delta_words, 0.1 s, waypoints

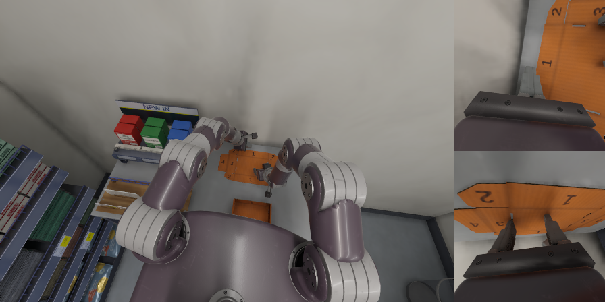R 179 911 458, -10 80 59, -99 0 -16, 60. L 118 890 593, 49 83 26, -14 37 -92, 0. Base. Camera 930, 0 85 53, 100 0 0

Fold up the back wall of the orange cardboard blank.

R right 2 down 10 near 2 tipnear 2 open 1 L right 1 down 1 away 3 tipaway 0 open 1 B500500501
